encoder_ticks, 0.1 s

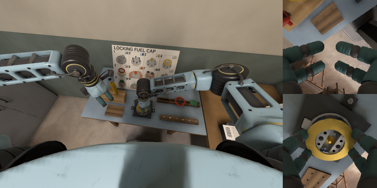R joints 76 19 -107 103 -108 73 67, 362 -10 49, 0 0 -100, -93 -37 0, 66, tips 18 -41 131, 19 41 132, -19 40 131, -19 -40 131. L joints 102 62 -101 137 -87 86 -60, 334 180 225, 0 0 -100, -71 -71 0, 15, tips 19 16 109, 19 -16 109, -19 -15 109, -19 16 109. Torso joints 752. Base. Head 0 60. Camera 120 1 635, 50 0 -87, 0 -100 0
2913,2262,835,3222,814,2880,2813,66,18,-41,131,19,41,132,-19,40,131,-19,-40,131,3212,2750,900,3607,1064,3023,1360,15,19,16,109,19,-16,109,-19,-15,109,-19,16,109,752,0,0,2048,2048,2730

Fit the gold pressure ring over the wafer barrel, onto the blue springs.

2909,2261,832,3218,810,2876,2812,51,19,-34,131,20,29,131,-19,31,130,-18,-29,130,3212,2750,900,3607,1063,3023,1360,15,19,16,109,19,-15,109,-19,-15,109,-19,16,109,752,0,0,2048,2047,2730
